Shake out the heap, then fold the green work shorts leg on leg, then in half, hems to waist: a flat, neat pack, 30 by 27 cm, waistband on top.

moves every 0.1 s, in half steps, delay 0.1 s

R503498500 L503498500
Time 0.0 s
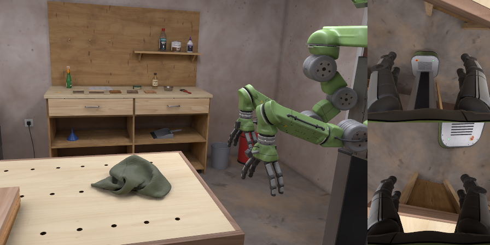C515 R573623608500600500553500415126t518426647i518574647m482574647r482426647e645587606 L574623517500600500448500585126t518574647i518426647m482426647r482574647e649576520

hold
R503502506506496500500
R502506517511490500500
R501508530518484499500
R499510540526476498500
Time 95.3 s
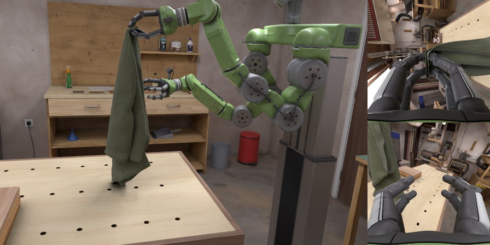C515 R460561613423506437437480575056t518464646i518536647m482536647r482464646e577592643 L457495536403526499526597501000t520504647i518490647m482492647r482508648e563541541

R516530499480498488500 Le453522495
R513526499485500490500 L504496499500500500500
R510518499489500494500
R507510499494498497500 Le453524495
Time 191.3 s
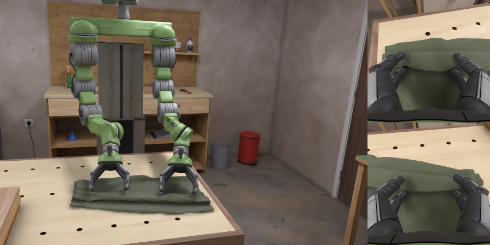C515 R439636518513562422401499484100t518442647i518558647m482558647r482443647e392597634 L501636519498562421400500502099t518558647i518443647m482443647r482558647e483592644

R505498479499508499500 L505498479500494500500
R506498480500508500500 L505496479
R506498480500506500500 L505496479499494499500
R505498479500506500500 L506498480499494499500
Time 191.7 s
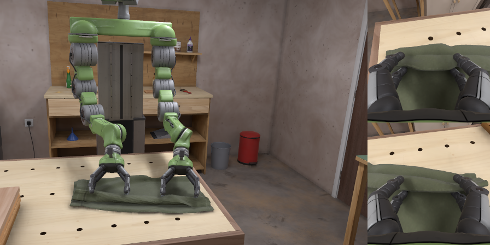C515 R440636513509561422401500489100t518442647i518558647m482558647r482443647e395595630 L502636514501562421400500498099t518558647i518443647m482443647r482558647e484589639

R505498479500506500500 L506498480500494500500
R506498480500506500500 L505498479500494500500
R505498485500504500500 L503498483
hold
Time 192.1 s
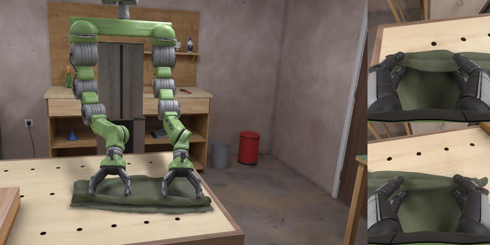C515 R442636508505562421400500494100t518442647i518558647m482558647r482443647e398593624 L504636509505562421400500494099t518558647i518443647m482443647r482558647e484586633

hold
R498496504
L500496503
hold
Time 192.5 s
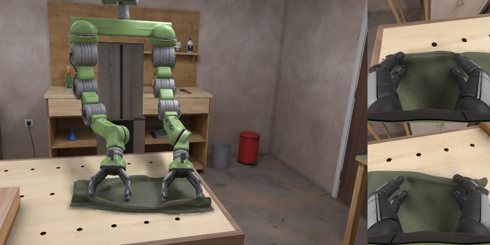C515 R441636508505562421400500494100t518442647i518558647m482558647r482443647e398593624 L504636509505561421400500494099t518558647i518443647m482443647r482558647e484586633

hold
hold
hold
R497498497500502500500 L501498499500498500500
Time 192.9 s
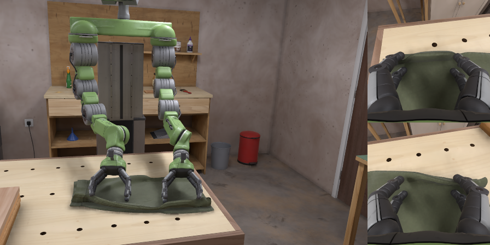C515 R442636508505562421400500494100t518442647i518558647m482558647r482443647e398593624 L504636509505561421400500494099t518558647i518443647m482443647r482558647e484586633

R492498491 L506496494
R488498484500502500500 L510496488500496500500
R486498480500502500500 L515496483500494500500
R485496476500504500500 L516496482500494500500
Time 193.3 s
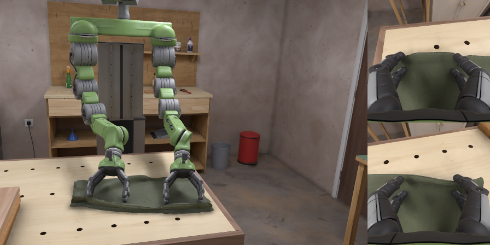C515 R440636505504562421400500495100t518442647i518558647m482558647r482443647e399592622 L506636506507562421400500492099t518558647i518443647m482443647r482558647e485584631

R485496476 L516498482500494500500
R485496478499502499500 L516496482500494500500
R484498480500502500500 L515496483500494500500
R488496484 L512494489500494500500
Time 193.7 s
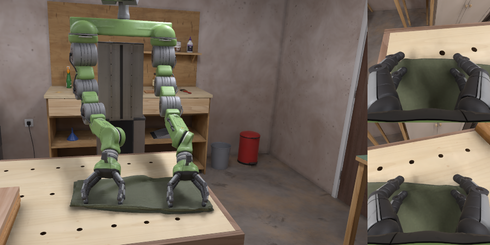C515 R437636500502562421400500497100t518442647i518558647m482558647r482443647e399591618 L510636502510562422401500487099t518558647i518443647m482443647r482558647e486580626

R493496490500502500500 L507496496
L503496500
Lm500499499
L500498503
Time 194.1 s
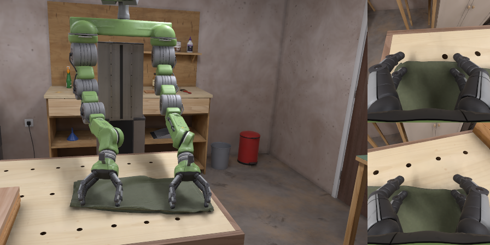C515 R435635497501562421400500498100t518442647i518558647m482558647r482443647e400590616 L511635500512562422401500485099t518558647i518443647m482443647r482558647e487577623

hold
hold
R499484501t500497500i500503500m500503500r500497500 L498482504t500503500i500497499m500497500r500503499
R498468504t500492500i500508500m500508500r500491500 L497464506t500508500i500491499m500492500r500508499
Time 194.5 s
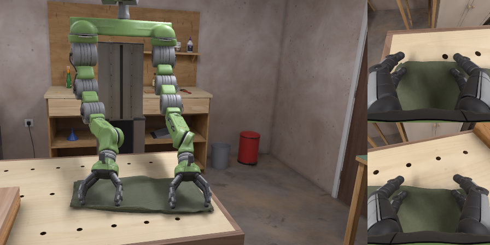C515 R436635497501562421400500498100t518442647i518558647m482558647r482442647e400590616 L511635500512562422401500485099t518558647i518443647m482442646r482558647e487577622

R498454507t500487500i500513500m500513500r500486500 L497450508t500513500i500486500m500487500r500513500
R498448510t500487500i500513500m500513500r500487500 L497442511t500513500i500487500m500487500r500513500
R497444511501498501500 L497436514501498501500i500492500
R495442513504494502500 L495438518507496502500
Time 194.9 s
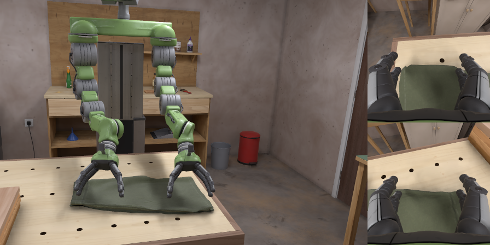C515 R435625498501562421400500498126t518427647i518573647m482573647r482427647e399588617 L511624502512562422401500485126t518573647i518427646m482427646r482572646e486578625

R491442517508492500500 L494440522510496502500
R490444518508492500500 L494440528510496502500
R488446522510492502500 L493442534507496502500
R487444527510492502500 L492442538508496503500
